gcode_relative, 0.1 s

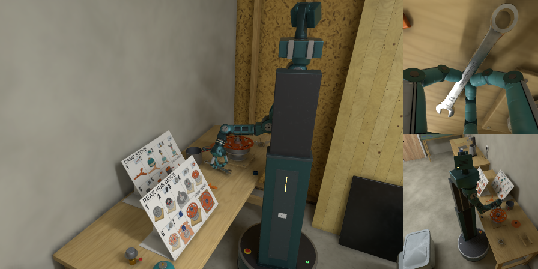R -5 412 21, 0 0 -100, 89 -46 -1, 11, tips 0 -24 137, 7 4 136, -8 4 136. Base. Camera -1579 81 996, 87 24 -42, 26 -97 -2

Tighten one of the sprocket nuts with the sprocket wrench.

G91 G1 X0.3 Y0.1 Z4.7 A0.0 B0.0 C0.0 S0.0
